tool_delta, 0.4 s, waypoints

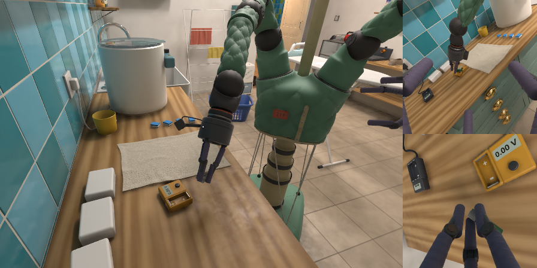R 11 365 404, -26 80 -55, -55 34 76, 17. L 401 177 476, -96 13 27, 27 0 96, 102. Camera 452, 1 51 86, 100 -2 0

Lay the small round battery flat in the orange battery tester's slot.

R550521530473504532497 L500500500500500500500
